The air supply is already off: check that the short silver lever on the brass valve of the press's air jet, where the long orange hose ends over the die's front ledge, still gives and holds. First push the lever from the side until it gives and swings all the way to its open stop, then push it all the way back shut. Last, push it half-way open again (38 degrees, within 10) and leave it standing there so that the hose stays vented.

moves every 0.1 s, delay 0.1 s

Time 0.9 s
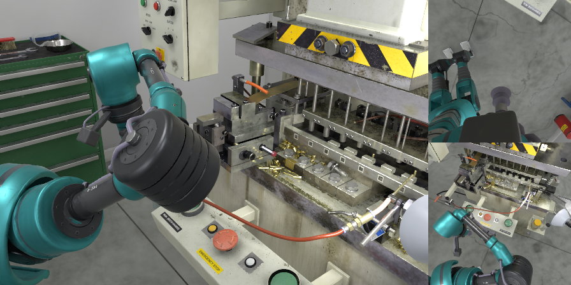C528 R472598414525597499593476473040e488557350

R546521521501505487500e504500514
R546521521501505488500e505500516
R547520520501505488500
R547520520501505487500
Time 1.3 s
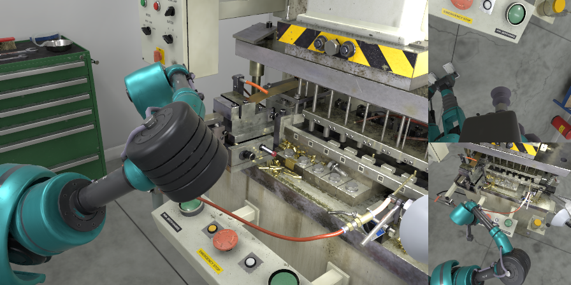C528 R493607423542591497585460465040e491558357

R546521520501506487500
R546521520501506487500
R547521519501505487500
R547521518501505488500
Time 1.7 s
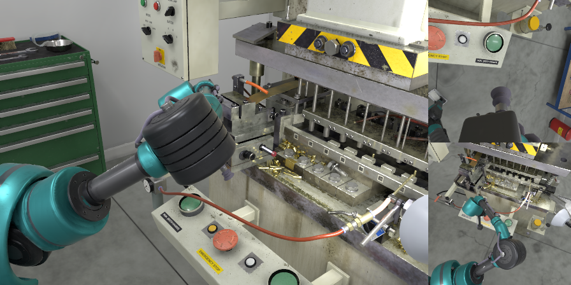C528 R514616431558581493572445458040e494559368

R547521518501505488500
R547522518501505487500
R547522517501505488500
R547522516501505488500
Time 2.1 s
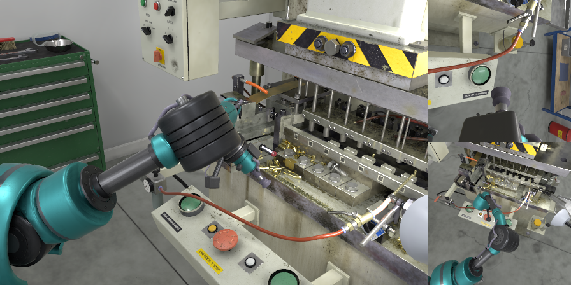C528 R535626439571570488557433453040e496564381

R547523514501505488500
R547524512502505487500
R542522508502504489500
R532517504501503492500
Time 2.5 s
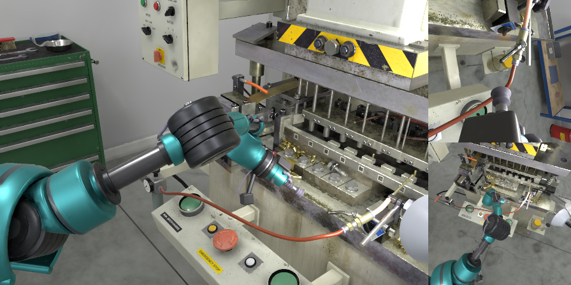C528 R555636443581556482541425448040e497573396

R520511501501502494500
hold
hold
hold
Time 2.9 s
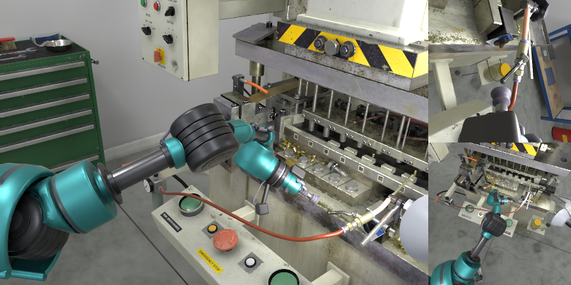C528 R561639443583552481536423447040e497576400

R502501501
R510503501
R517505502
R519507501
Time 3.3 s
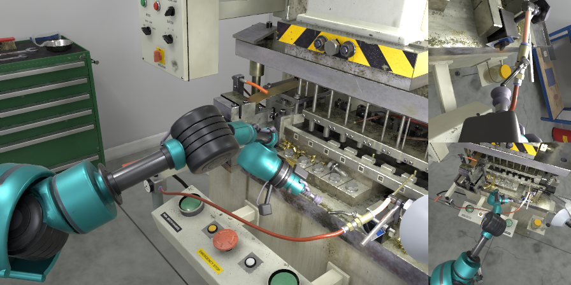C528 R565640444583552481536423447040e497579401

R517508500
R515508498
R512509495
R506508492
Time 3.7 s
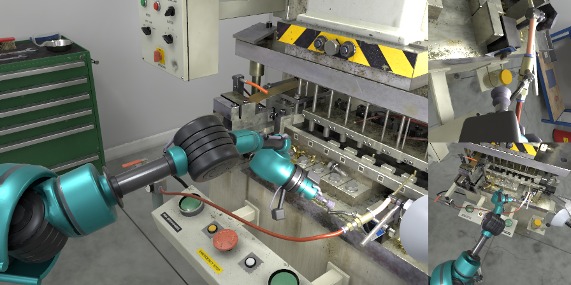C528 R571644443583552481536423447040e498584403

R501505490
R497504488
R496505486
R496504485
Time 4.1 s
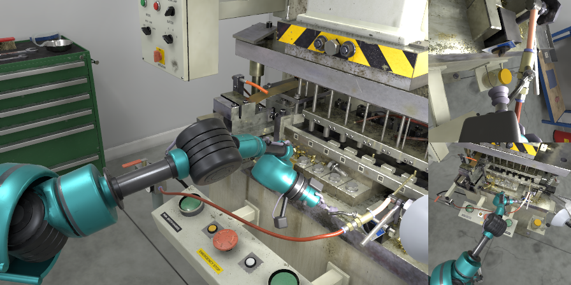C528 R571646439583552482536424447040e499583400

R496503486e505498485
R497501486e505498485
R498499485
R499496485
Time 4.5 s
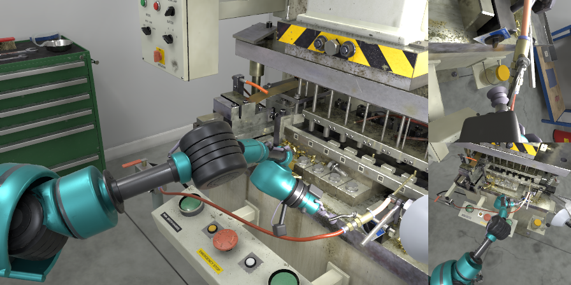C528 R570646433583552482536424447040e501581394

R500495485
R500494488
R500495492
R500497495
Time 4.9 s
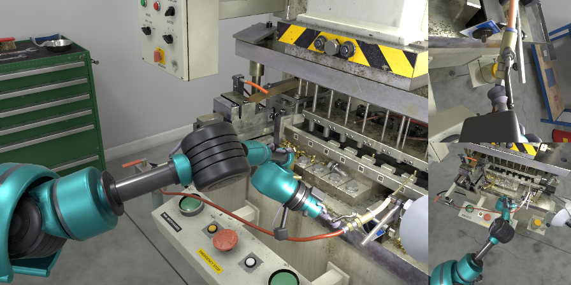C528 R570645429583553482537424447040e501579389

hold
hold
R496501500
R491502505
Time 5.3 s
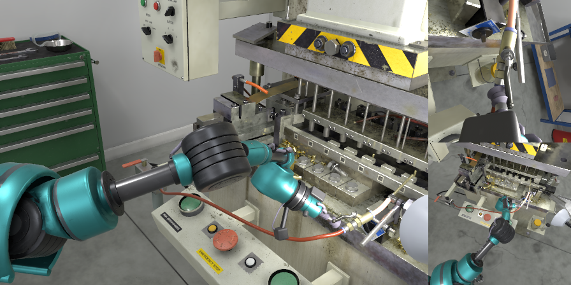C528 R569645429583552481536423447040e501579390

R487497506500500500500
R487490503
R492485495
R499483489
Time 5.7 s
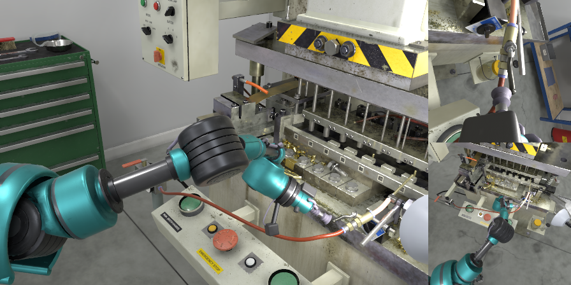C528 R564641430583552481536423447040e500576388

R506486487
R510491487
R514499491
R515507495
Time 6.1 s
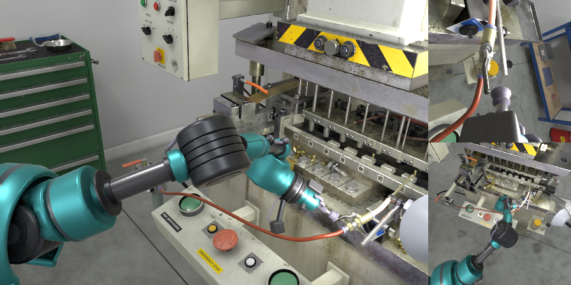C528 R568637425583552481536423447040e501574383

R510511501
R503512506
R498511508
R496510509
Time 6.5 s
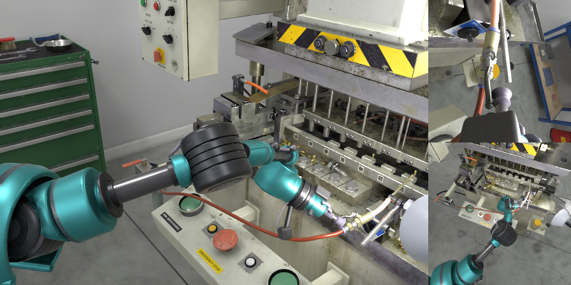C528 R571642426583552481536423447040e502578387

R496509511
R497509512
R498507512
R499506513
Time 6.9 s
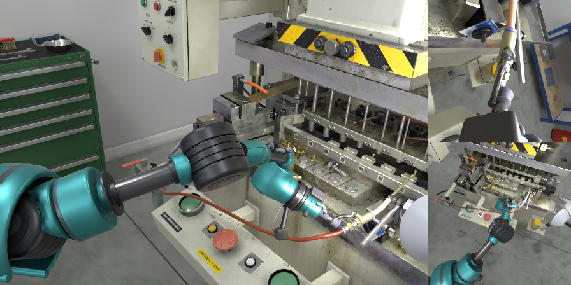C528 R570645430583552481536423447040e501580392

R500504515
R500503515
R501501512
R501500510
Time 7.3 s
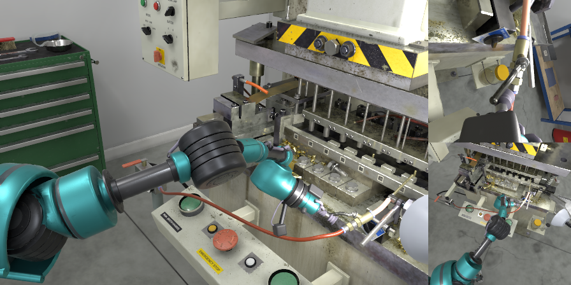C528 R570647435583552481536423447040e500582397

R500500507
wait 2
R500500505
R500499506
hold
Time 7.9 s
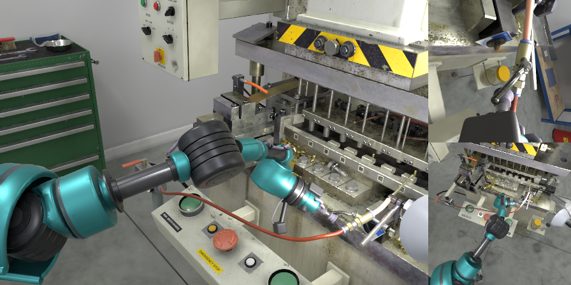C528 R570647436583552481536423447040e500583398

hold
R495500499e501497493
R490500495e502494488
R487496497e500492493
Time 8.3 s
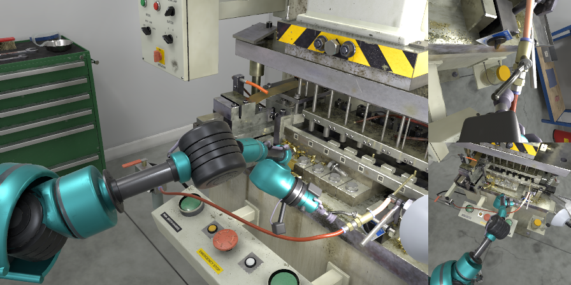C528 R568647435583552482536424447040e500582395

R487491503e499493498
R493488512
R500490518
R507495519
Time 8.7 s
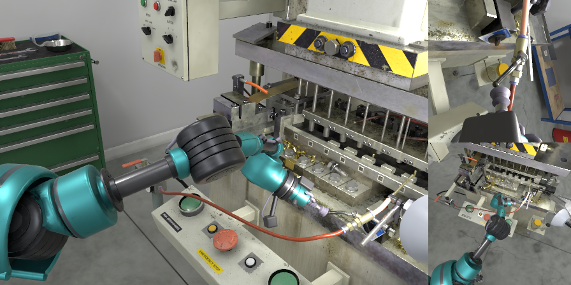C528 R565642440583552481536423447040e499580397

R512499515
R515504506
R515508499
R509508493
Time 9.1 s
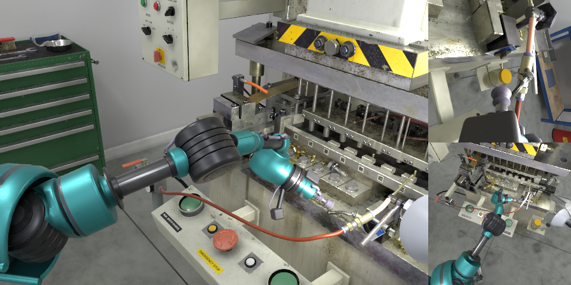C528 R571644443583552481536423447040e498585402

R501506489
R497505488
R496506486
R497505486
